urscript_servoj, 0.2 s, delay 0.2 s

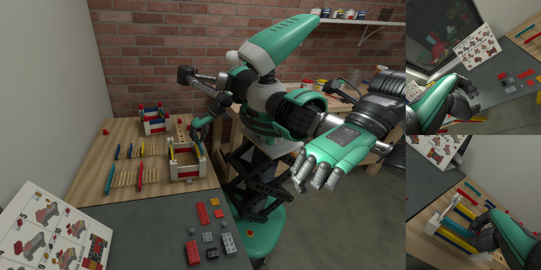R joints 109 33 -96 141 57 -103 116, 370 -40 904, 5 -1 -100, 98 -17 5, 3, tips 15 38 124, 24 55 125, 6 56 125, -11 43 56, -22 41 51. L joints 116 112 -61 116 101 -92 6, 336 476 1108, 0 0 -100, -100 1 0, 16, tips 15 -31 124, 24 -62 125, 6 -62 125, -10 -40 66, -22 -39 60. Torso joints 184. Base. Camera 651 649 1385, -34 -78 -52, -92 38 3
servoj([1.9080, 0.5713, -1.6753, 2.4646, 0.9986, -1.7899, 2.0192]) # right
rq_move(247) # right
set_thumb([0.015, 0.038, 0.124]) # right
set_index([0.024, 0.055, 0.125]) # right
set_middle([0.006, 0.056, 0.125]) # right
set_ring([-0.011, 0.043, 0.056]) # right
set_little([-0.022, 0.041, 0.051]) # right
servoj([2.0197, 1.9542, -1.0719, 2.0305, 1.7667, -1.6132, 0.1074]) # left
rq_move(214) # left
set_thumb([0.015, -0.031, 0.124]) # left
set_index([0.024, -0.062, 0.125]) # left
set_middle([0.006, -0.062, 0.125]) # left
set_ring([-0.010, -0.040, 0.066]) # left
set_little([-0.022, -0.039, 0.060]) # left
set_torso([0.184])
set_base([0.000, 0.000, 0.0000])

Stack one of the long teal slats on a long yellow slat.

servoj([1.8937, 0.5657, -1.6717, 2.4407, 1.0209, -1.7850, 2.0159]) # right
rq_move(255) # right
set_thumb([0.017, 0.055, 0.118]) # right
set_index([0.022, 0.047, 0.122]) # right
set_middle([0.005, 0.047, 0.121]) # right
rq_move(213) # left
set_index([0.024, -0.061, 0.125]) # left
set_little([-0.021, -0.039, 0.059]) # left
